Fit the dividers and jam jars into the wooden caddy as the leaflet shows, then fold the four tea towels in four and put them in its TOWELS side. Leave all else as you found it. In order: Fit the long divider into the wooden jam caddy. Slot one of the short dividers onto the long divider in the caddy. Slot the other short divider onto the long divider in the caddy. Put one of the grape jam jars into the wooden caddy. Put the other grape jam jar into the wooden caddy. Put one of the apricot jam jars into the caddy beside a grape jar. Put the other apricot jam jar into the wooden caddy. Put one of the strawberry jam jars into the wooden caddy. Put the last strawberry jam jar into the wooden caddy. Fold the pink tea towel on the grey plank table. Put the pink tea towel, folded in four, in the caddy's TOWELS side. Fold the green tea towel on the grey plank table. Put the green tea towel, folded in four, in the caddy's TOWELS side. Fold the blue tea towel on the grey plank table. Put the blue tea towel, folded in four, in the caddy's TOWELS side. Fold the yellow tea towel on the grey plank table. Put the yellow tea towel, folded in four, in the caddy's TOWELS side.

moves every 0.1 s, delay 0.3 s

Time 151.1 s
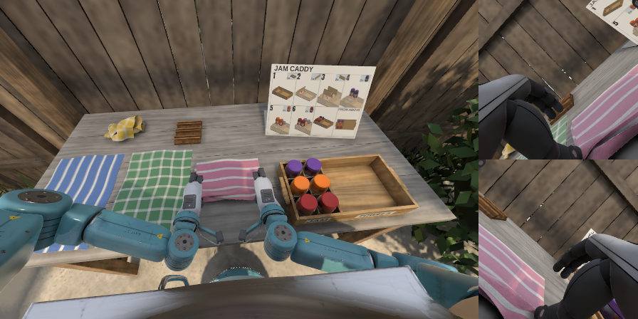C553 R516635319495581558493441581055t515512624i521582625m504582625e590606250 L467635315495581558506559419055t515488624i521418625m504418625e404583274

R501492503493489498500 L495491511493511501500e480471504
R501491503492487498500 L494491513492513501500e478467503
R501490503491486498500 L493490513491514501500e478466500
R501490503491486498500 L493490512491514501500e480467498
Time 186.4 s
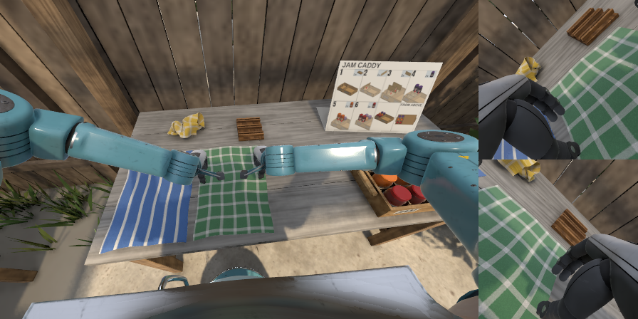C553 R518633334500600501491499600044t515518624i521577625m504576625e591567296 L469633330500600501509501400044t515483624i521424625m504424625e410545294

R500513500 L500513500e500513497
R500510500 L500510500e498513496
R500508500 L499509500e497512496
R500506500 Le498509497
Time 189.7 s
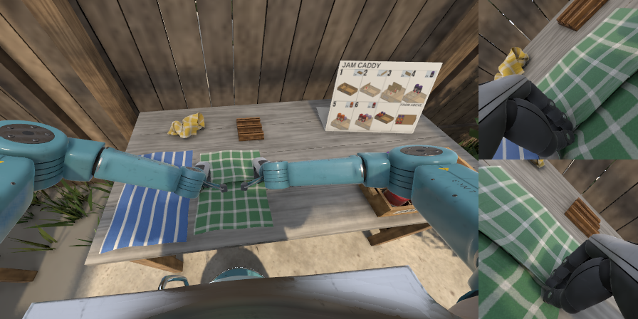C553 R518646334500600501491499600000t514535625i521549625m503548625e589574294 L469647330500600502509502400000t516467624i522455624m505453623e412558292

hold
R501502499500500500500 Lm500510495
Lt504467485
hold
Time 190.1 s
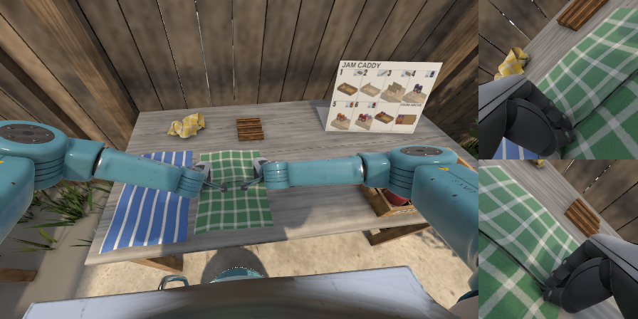C553 R518646334500600502491498600000t514535624i521548625m504548625e589574294 L469647330500600502509502400000t516466624i521454624m505454624e412558292

hold
hold
hold
hold
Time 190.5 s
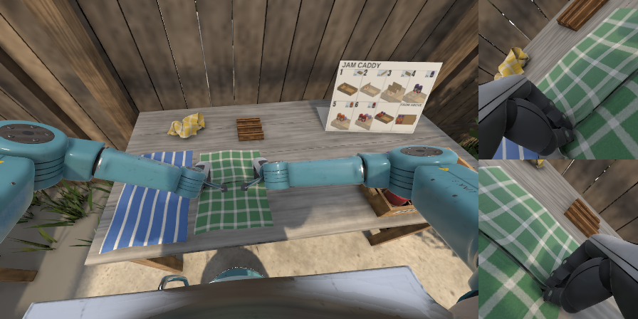C553 R518646334499600502491498600000t514535624i521548625m504548625e589574294 L469647330500600502509502400000t516465624i521454624m503456624e412558292

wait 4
R501497501501500500500 L499496501
R501491502 L499490502501500500500
R501481503503500500500 L499481503503500500500
R500474504504500500500 L499474504504500501500e496484502
R500468507505500500500e505485505 L499469506505500501500e496480502
R500466510505500500500e505483506 L499466509506500501500e496479502
R499465513507500501500e504485505 L499466513507500501500
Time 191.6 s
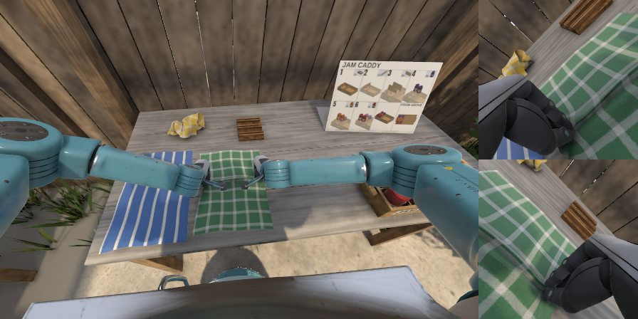C553 R518643334499600504491496599000t514535624i521548625m504548625e590573294 L469643330500600504509504401000t516465624i521454624m503456624e411556292

R498466516508500501500e503487505 L498467516507500501500
R498467518509500501500e500487505 L498467518508500501500
R498468519509500501500 L498468519509499501500
R498468520509500501500 L498469519509500501500
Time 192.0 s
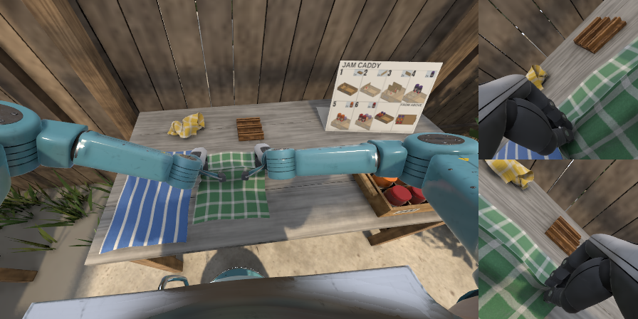C553 R518629339499599512491488599000t514535624i521548625m504548625e592567296 L469629334499599512509512401000t516465624i521454624m503456624e409548293

R499469520509500501500 L498469519509500501500
R498471521509500500500 L498470521509500501500e500487500
R498474523509500500500 L498474523509500501500e500488500
R497480528510500501500 L497480527510500501500e502493501
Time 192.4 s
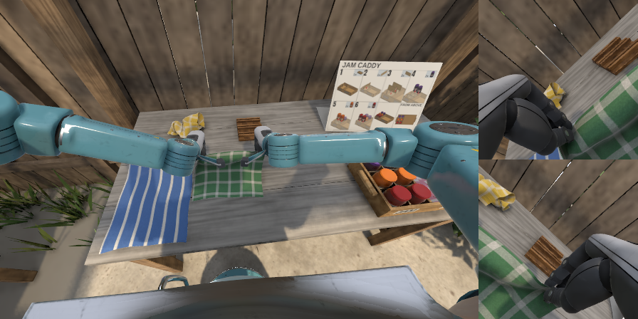C553 R517615347497597525491475596000t514535624i521548625m504548625e592562298 L468616343498597524510524403000t516465624i521454624m503456624e408541293

R497485531511500501500 L497485530511500501500e504498502
R497489530510500501500 L497489529510500501500
R498492526508500501500 L497491525509500501500
R499495519506500501500 L497494518506500501500
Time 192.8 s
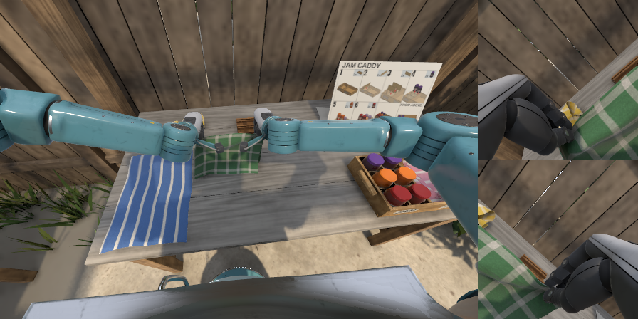C553 R516604357497593537491463592000t514535624i521548625m504548625e591558299 L467604353496593537509537408000t516465624i521454624m503456624e408537293

R499497513505500501500e497498502 L498497513504500500500
R499498506e499497501
R500499502 L500500502501500500500
hold
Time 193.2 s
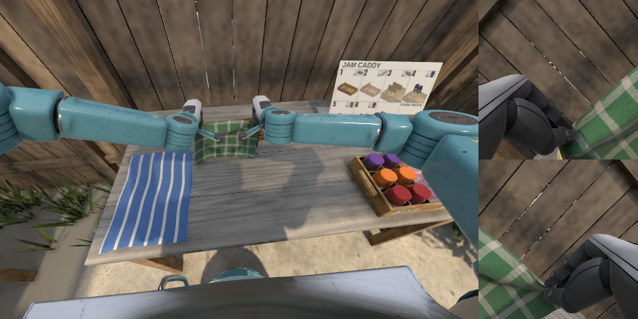C553 R515600368496588548492452587000t514535624i521548625m504548625e589559300 L466600364495588548509548413000t516465624i521454624m503456624e409538293

hold
hold
hold
hold
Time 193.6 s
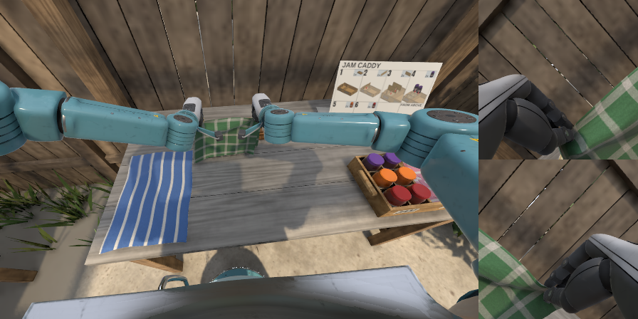C553 R515600370495587550492450586000t514535624i521548625m504548625e588558301 L466600366495587550509550414000t516465624i521454624m503456624e410538294

hold
hold
hold
hold
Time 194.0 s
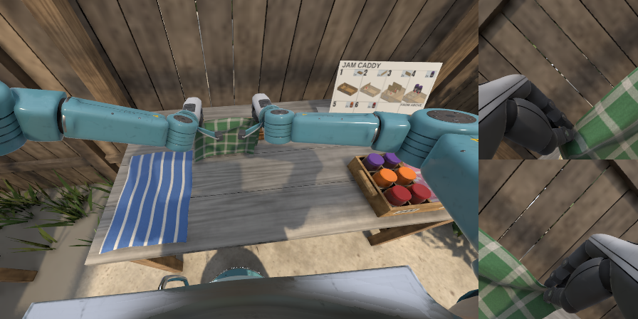C553 R515600370495587550492450586000t514535624i521548625m504548625e588558301 L466600365495587550509550414000t516464624i521454624m503456624e410538294

hold
hold
hold
hold
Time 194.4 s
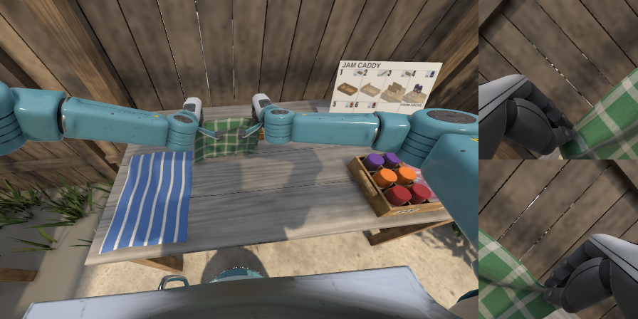C553 R515600370495587550492450586000t514535624i521548625m504548625e588558301 L466600365495587550509550414000t516464624i521454624m503456624e410538294

hold
hold
hold
hold
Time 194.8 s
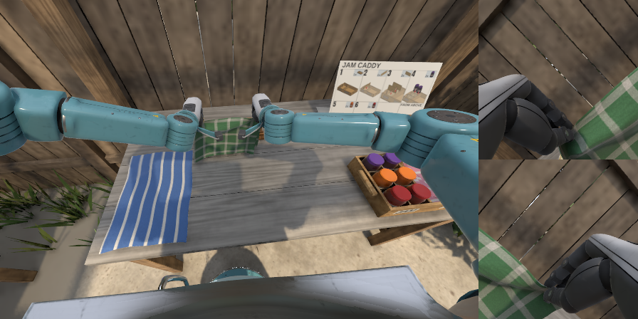C553 R515600370495587550492450586000t514535624i521548625m504548625e588558301 L466600365495587550509550414000t516464624i521454624m503456624e410538294

hold
R501502497 L500502497
R501505493 L500505493
R502508488 L500508488
R502511485 L500511485e498504499
R503514482 L500514481e498506499
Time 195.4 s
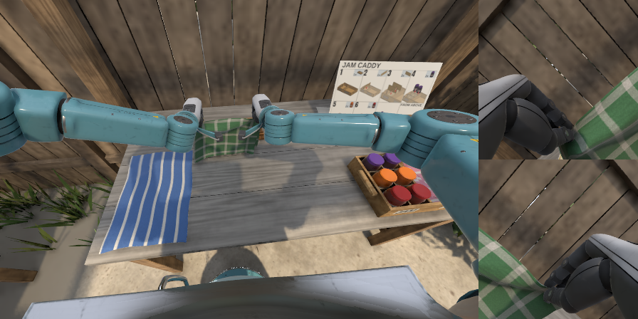C553 R515600369495587550492450586000t514535624i521548625m504548625e588558301 L466600365495587550509550414000t516464624i521454624m503456624e410539293

R503516479 L500515479501500500500e498509499
R503517479502500500500 L500517478e499512499
R503518479 L501518479502500501500
R503518479503500500500 L502519480503500501500
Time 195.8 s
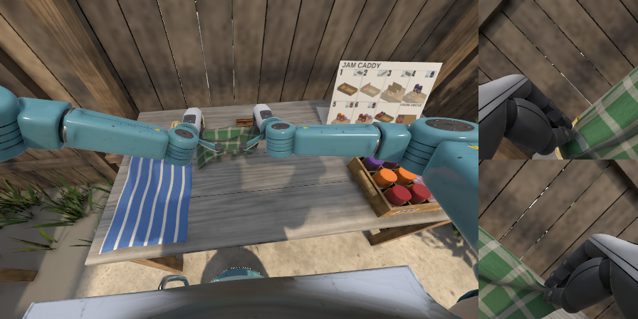C553 R516605363495587550492450586000t514535624i521548625m504548625e590561299 L466605358496587550509550414000t516465624i521454624m503456624e409541293

R503519480503500500500 L502520480503500500500
R502520480503500500500e501513493 L502520480503500500500
R502519480503500500500e501513493 L502519480503500501500
R502519480503500500500e501514492 L502519480503500501500
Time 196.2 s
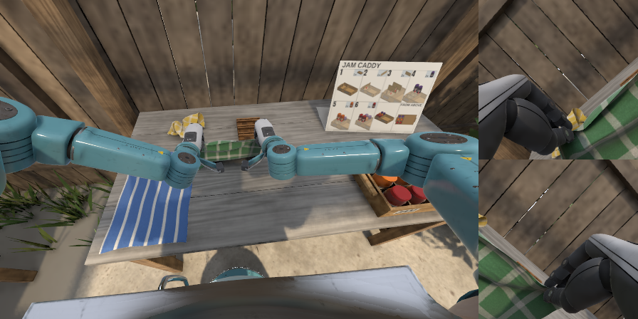C553 R517613354495585553492447584000t514535624i521548625m504548625e592567296 L467613349495585553508553416000t516464624i521454624m503456624e409547293

R503520480503500500500e500514492 L502520480503500500500e500526494
R502520481 L501520480502500500500e499528492
R501520481502500500500 L501520481e499527491
R502520481 L502520481501500501500e499527489
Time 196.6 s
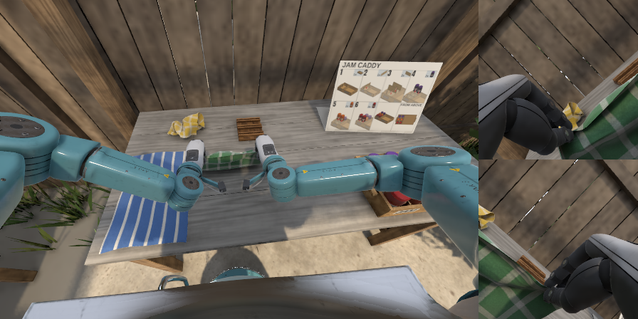C553 R518621346495582556492443582000t514535624i521548625m504548625e592573293 L468620341495582557508557418000t516464624i521454624m503456624e411554292

R503520480501500500500 L502520481502500501500e499529486
R502519481501500500500 L501520481e498529485
R502519481501500500500 L501519481501500500500e498527484
R502517480501500500500 L502517479501500500500e498526483
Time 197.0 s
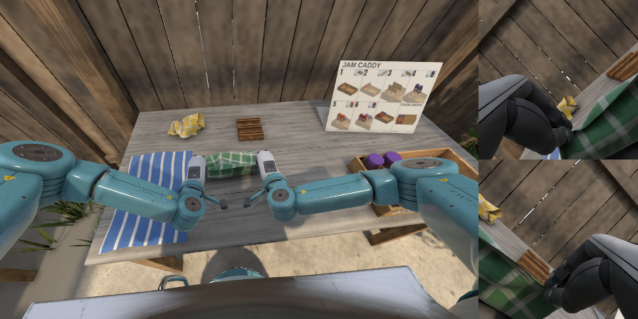C553 R519629338494581558492441581000t514535624i521548625m504548625e592578289 L468629333494581558508559419000t516464624i521454624m503456624e410566288

R503514478 L502514478e498524483
R503511478 L501510479e497520484
R502507481 L501507482e498514487
R502504486 L501504486m502509494e499510491
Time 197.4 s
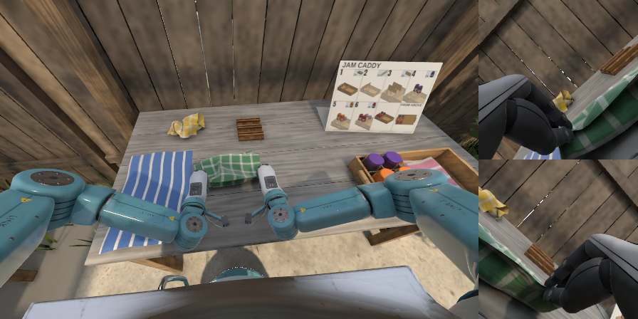C553 R519636330494580560492440580000t514535624i521548625m504548625e591583286 L469636324494580560508560420000t516464624i521454624m503456624e410577282

R501503491 L501503490e499508493
R501502495 Le499505495
Lt503468485
L500500500
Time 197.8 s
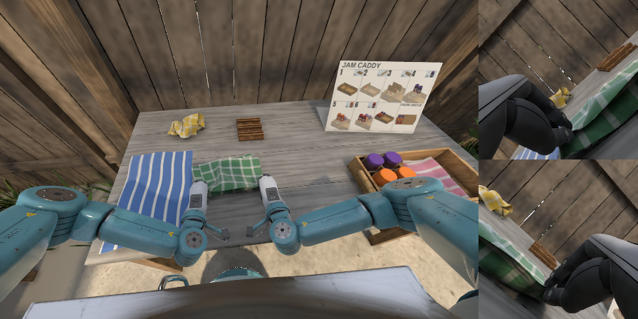C553 R520639322494580560492440580000t514535624i521548625m504548625e592586283 L470639318494580560508560420000t516464624i521454624m504455625e409584276

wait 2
Rt504530487i497482491m501492495 Lt503472488i498517491m501506496
Rt502510496i499502499m500508500 Lt500491496i500497499m500489500
Rt501486500i500524501m500521501 Lt499514501i501474503m500473501
Rt501476500i500529501m500530500 Lt499524501i500469501m499465502
Rt501474501i500526500m500525500 Lt499528502i499474500m500473500
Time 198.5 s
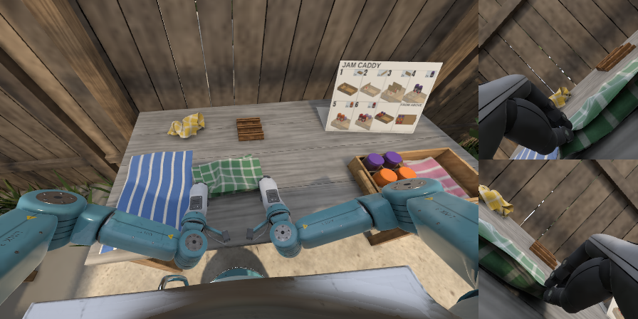C553 R520639322494580560492440580000t514535624i521548625m504548625e592587282 L470639317494580560508560420000t516464624i521453624m504455625e408585275

Rt500485500i500516499 Lt500516500i499485498m500487499
Rt500496500i500507500 Lt500505500i500494499
Ri500503500
Lm500501500
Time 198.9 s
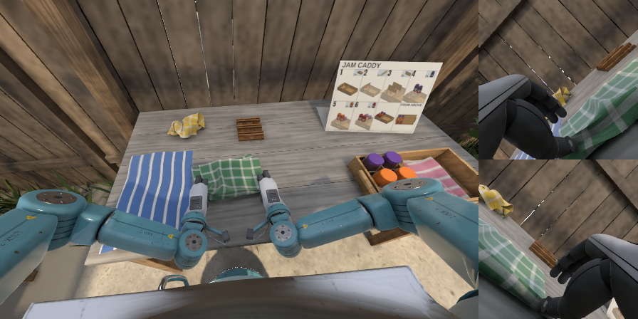C553 R520639322494580560492440580042t515517625i521574626m504575625e592587282 L470639317494580560508560420043t515482625i521425626m504422627e408585275

hold
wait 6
R501498500500499500500 L499498500
R502495501499498500500 L498495500499502500500
R503490501497497500500 L497490500497504500500
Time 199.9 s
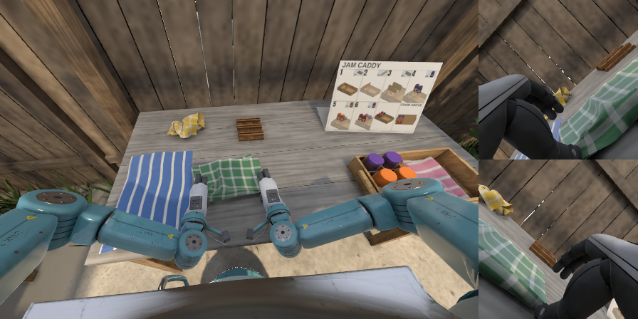C553 R520639322494580560492440580052t515513625i521581625m504580625e592587282 L470639317494580560508560420052t515487625i521419625m504420625e408585275

R504486501495495499500 L495486500495505500500
R505483502494493499500 L494484500494506500500
R505483502494493499500 L495483500494507499500e481478503
R504485501495494499500 L496485500495506499500
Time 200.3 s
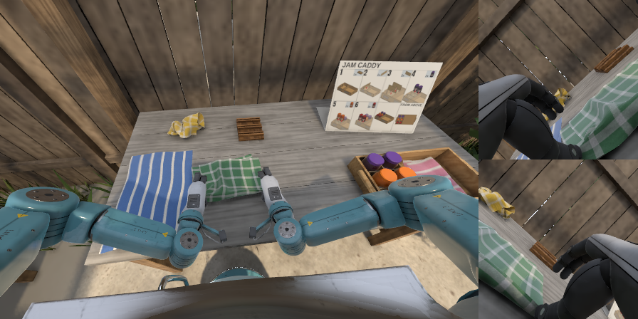C553 R521636322492582557489442581052t515513625i521581625m504580625e594585283 L469636317496582558505558419052t515487625i521419625m504420625e406583275

R503489501497496500500 L497489500496504500500
R502494500498497500500 L498494500
R501498500 L499497501499501500500
hold
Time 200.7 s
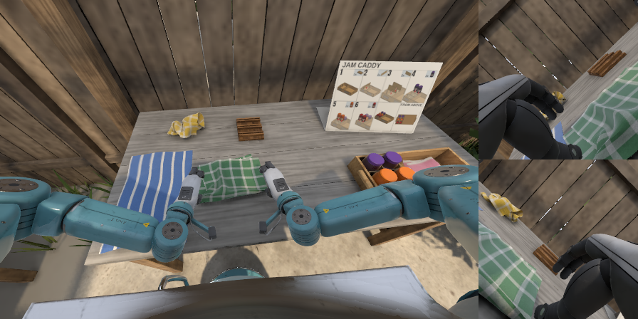C553 R523630322489586550481449584052t515513625i521581625m504580625e601577284 L467630316502586551498551414052t515487625i521419625m504420625e398575276

hold
hold
hold
R500499500499498500500 L500500502499502500500
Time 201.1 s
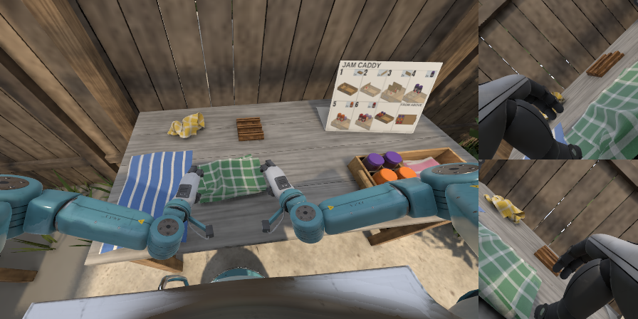C553 R523629322488587548479450584052t515513625i521581625m504580625e603575284 L467629317502587550496550413052t515487625i521419625m504420625e397573276

R500498500498496499500 L500499504498504501500
R500497501497493498500e507486503 L500497507497506501500
R500497501497490498500 L500496509497508501500
R499495502496487498500 L500496512495511501500
R499495501495486497500 L500495513494512502500
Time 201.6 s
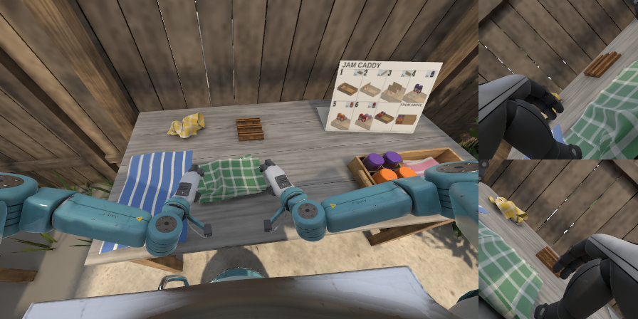C553 R523628322487588546476452584052t515513625i521581625m504580625e604574284 L467629318503588548493548413052t515487625i521419625m504420625e396572276

R499494501494485497500 L500494514494512502500e490474503
R499495501494485497500 L500494514495512501500e492475503
R499494501494485497500 L500494514494513501500
R499495501495485497500 L501495513494513501500
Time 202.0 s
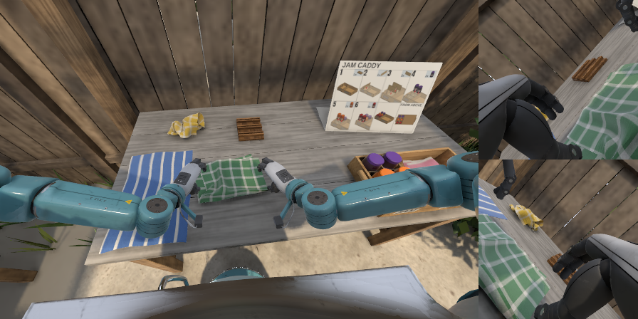C553 R522627322483591538459458581052t515513625i521581625m504580625e608567284 L467627322508591541478542412052t515487625i521419625m504420625e392564277

R498495501495485497500 L501495514494512502500
R497496501495485497500e499477508 L502496514495512502500
R494498502496485497500 L504497513495513502500
R491500502497484496500 L506500512496513502500
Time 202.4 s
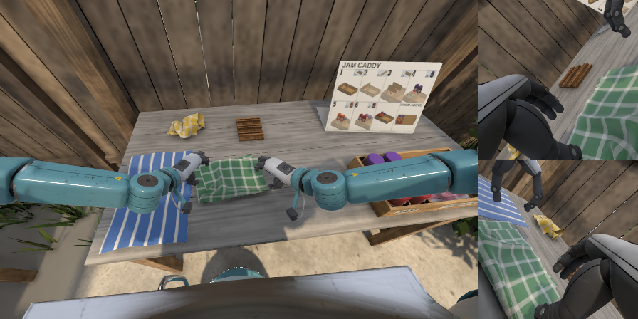C553 R522625322480594527440466573052t515513625i521581625m504580625e612558285 L468625328513594531462534414052t515487625i521419625m504420625e389554278

R489502502498484496500 L508502512497513503500
R488503502499485496500 L509503512497513503500
R488504501499485496500 L509503512497513503500
R488503501498484496500 L509503512497513503500
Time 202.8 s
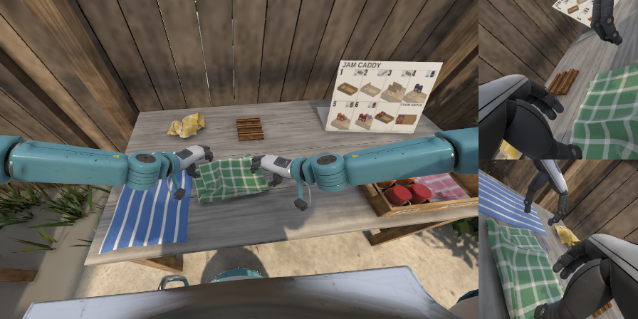C553 R519624322480596517424473559052t515513625i521581625m504580625e611549289 L470624333515596523445527421052t515487625i521419625m504420625e390546281

R488503501498484496500 L510504511497513503500
R487503502499484496500 L510504512497513503500
R487504502499485496500 L509504512498513503500
R488503501498485496500 L509503512498513504500
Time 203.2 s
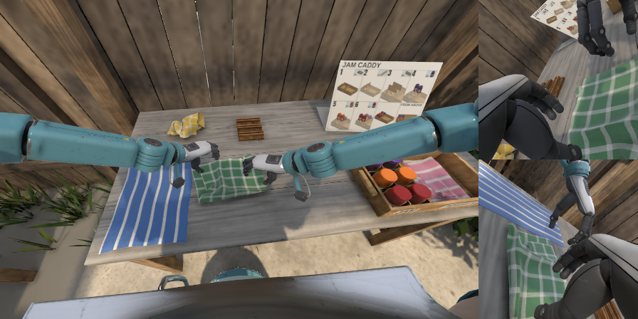C553 R514626323482598511411479541052t515513625i521581625m504580625e603542295 L473626337514598516430521432052t515487625i521419625m504420625e397541286

R488503501498484496500 L509504511497513504500
R488503502499484496500 L510503512497513503500
R488504501499485496500 L510504511497512503500
R487504501499485496500 L510505511498512503500
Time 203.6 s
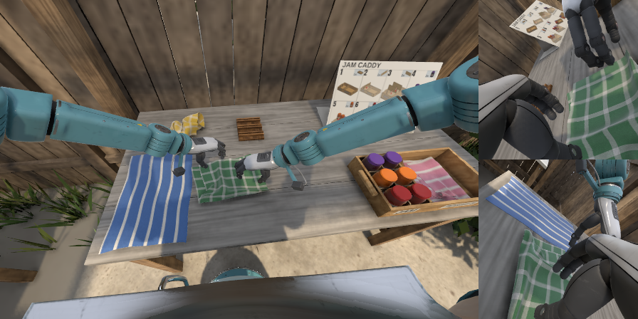C553 R509627323486599505403485520052t515513625i521581625m504580625e591535302 L477627342511599510417515446052t515487625i521419625m504420625e408536292

R486506501499485496500 L512508510498513503500e528510508
R485509501499485496500 L514513508498512503500e525518506
R482517499499486497500e469513505 L516519505498511504500e523526504
R481524498500488497500e473524504 L516524503499509503500e521532503
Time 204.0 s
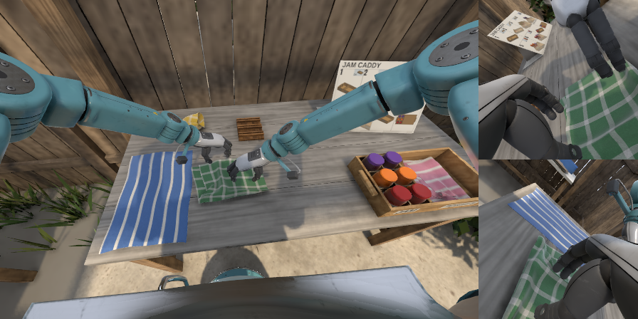C553 R504629323491600501400491498052t515513625i521581625m504580625e578531306 L481629347508600504408509461052t515487625i521419625m504420625e420534297

R485528498500492497500e481529502 L512526502500506502500e515532500
R491527499500496498500e489528501 L507524501e509528498
R496521500e496522499 L503519500500501500500e505521497
R498515500e500516499 L501514500e503516497
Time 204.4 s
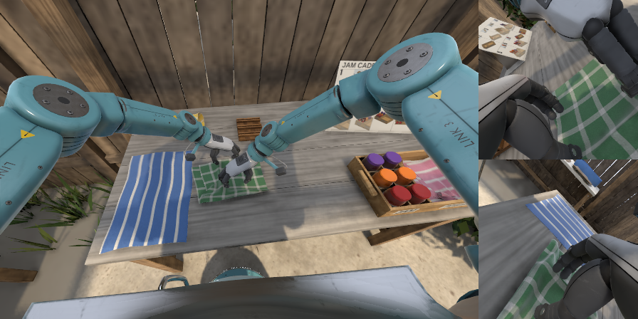C553 R497637323496600499402496479052t515513625i521581625m504580625e565536309 L487638348504600501403504475052t515487625i521419625m504420625e430544299

R500512500 L500510500e501512498
R501510500 L500509500e500510497
R500505500
L499503500
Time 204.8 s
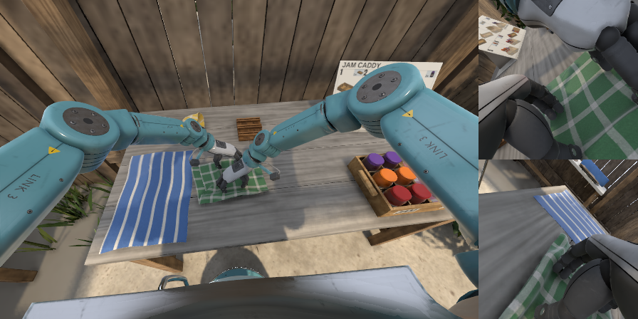C553 R495645323497600499403497477052t515513625i521581625m504580625e562545309 L488645348504600500403504477052t515487625i521419625m504420625e433554298

hold
R500504500500499501500 L500503500500500500500
L500503500
Rt499501500
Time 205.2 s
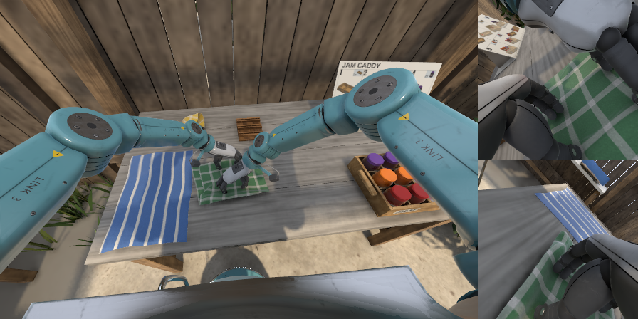C553 R495646323497600499403497477053t516513624i521581625m504580625e561547309 L488646349503600501403504477052t515486624i521419625m504420625e433556298

R501504500t499506500i500495500m500495500 Lt500495500i500505500m500505500
hold
Rt499505500i500495500m500495500 Li500505500m500505500
Rt499505500i500495500m500495500 Lt500495500i500505500m500505500
Ri500495500m500495500 Li500505500m500505500
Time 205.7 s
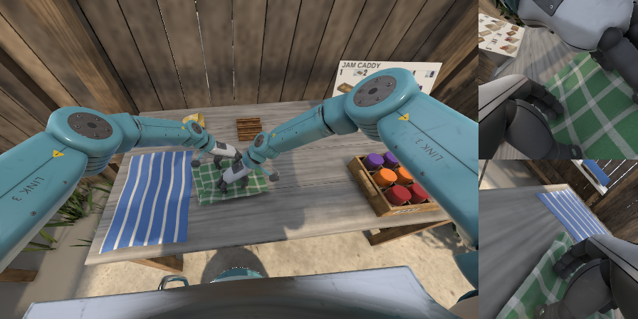C553 R495646323497600499403497477052t516513624i521580625m504580625e561547309 L488646349503600501403503477051t515486624i521420625m504421625e434556298

Ri500495500m500495500 Lt500495500i500504500m500505500
Rt499505500i500495500m500495500 Lt500495500i500504500m500505500
Rt499506500i500495500m500495500 Lt500495500i500504500m500505500
Ri500495500m500495500 Lt500494500i500504500m500505500
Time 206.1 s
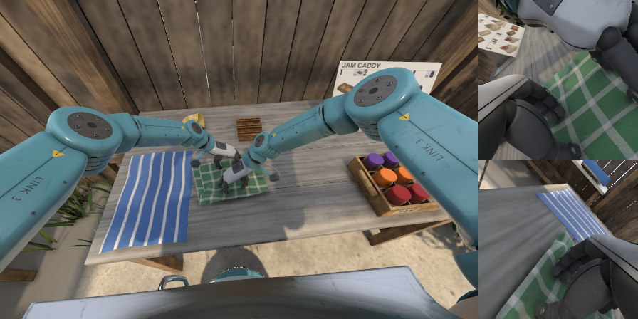C553 R496646323497600499403497477044t516514625i521573625m504573625e561547309 L488646349503600501403503477042t515484625i521427625m504428625e434556298

Rt499506500i500495500m500495500 Lt500494500i500504500m500505500
Rt500507500i500495500m500495500 Lt500494500i500504500m500505500
Rt500507500i500495500m500495500 Lt500493500i500504500m500505500
Rt500503500i500495500m500495500 Lt500493499i500504500m500505500
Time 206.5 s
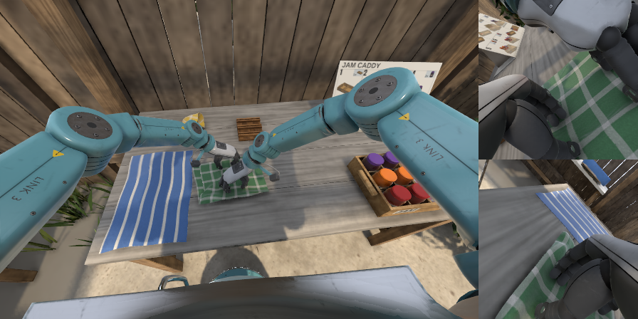C553 R496646323497600499403497477037t516515625i521567625m504567625e561547309 L488646349503600501403503477034t515482625i521432625m504434625e434556298

Ri500494500m500495500 Lt500492499i500505500m500505500
Ri500494500m500495500 Lt500493500i500505500m500505500
Ri500494500m500495500 Li500505500m500505500
Ri500494500m500495500 Lt500494500i500505500m500505500
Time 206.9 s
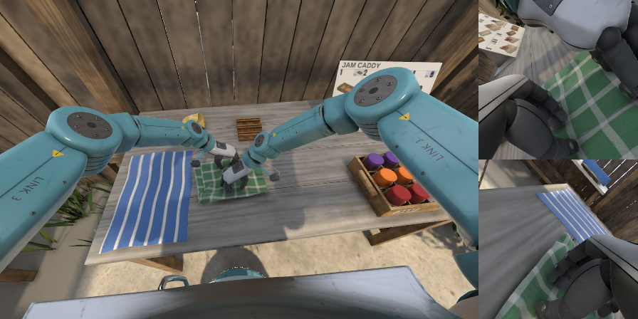C553 R496646323497600500403497477029t516517625i521561626m504561625e561547309 L488646349503600501403503477024t515477625i521436625m504440625e433556298

Ri500494500m500495500 Lt500492500i500505500m500505500
Ri500494499m500495500 Lt501492499i500505500m500506500
Ri500494499m500495500 Lt501491499i500505500m500506500
Rm500495500 Lt501497499i500505500m500506500
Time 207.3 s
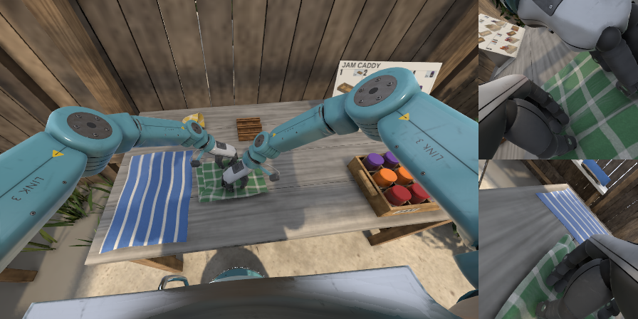C553 R495646323497600500403497476023t516517625i521554626m504555625e561547309 L488646349503600501403503477014t515473625i521442625m504445626e433556298

Rt500519497i499492497m500496498 Li500506499m500501499
Rt502532492i498485493m500493495 Lt500498499m500501499
Rt503541486i497481489m501490493 Lt501484496i499508497m500504498
Rm501491495 Lt503472490i498515493m501509496
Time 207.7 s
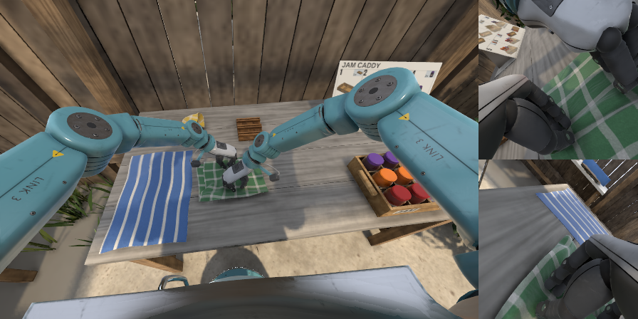C553 R495646323497600499403497476016t516517625i521548625m504549626e561547309 L489646349503600501403504477003t515467625i521448626m504451626e433556298

Rt504526489 Lt504464484i498521489m501512494
hold
Rt505525490m501494498 Lm500512493
Rt505525489
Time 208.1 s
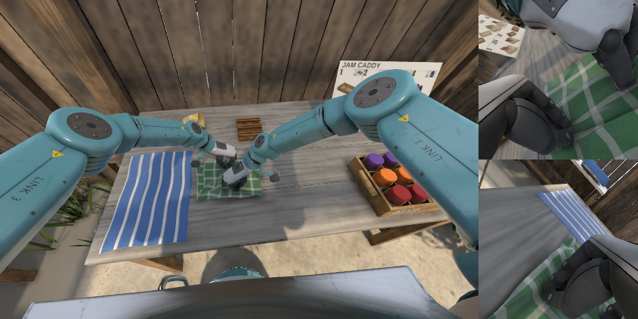C553 R496647323497600499403497476000t514536622i520542623m504542621e562547309 L489646349504600501403504477000t516465624i521451625m504451625e433556298

Rm501494497 Li498522488
Rt505526489
hold
hold
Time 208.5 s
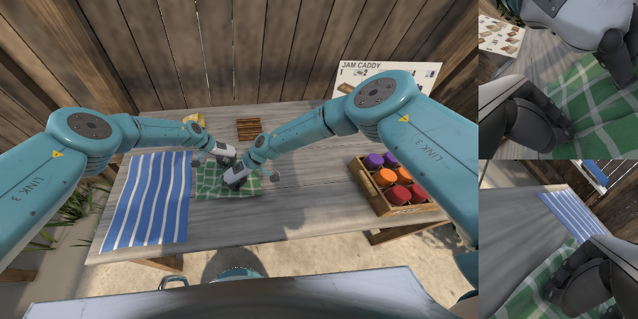C553 R495647323497600499403496476000t514536622i521543623m504541623e562548309 L489646349504600501403504477000t516464624i520450625m506452625e433556298

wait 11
R500493500e504496500
R500485500e507491501
R499479501e508486501
R500480500e508487501
R500487500e505491500
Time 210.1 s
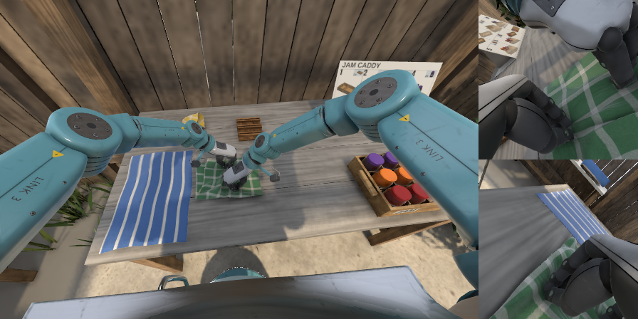C553 R496646323497600499403496476000t514537622i521543623m504541623e562547309 L489646349504600501403504477000t516464624i521450625m506452625e433556298

R500495500i498486491m501498497e502497500
hold
hold
Rt503518492i499489494m498499498
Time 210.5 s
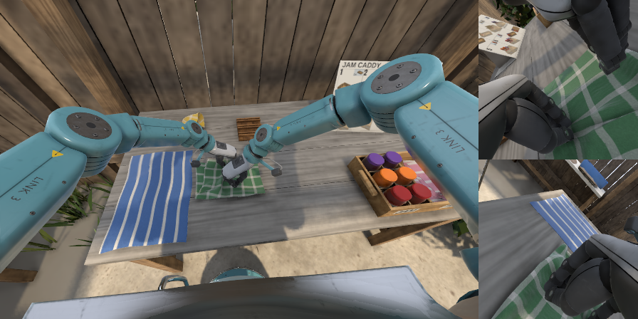C553 R496638323496600499403496476000t514537622i521543623m504541623e565542309 L489646349504600501403504477000t516464624i521450625m506452625e433556298

Rt502510496i499494497m498501500
R500501500t501502499i500499500m498503502
Rt500494501i502503501m499505503
R499501501t500494501i501503501
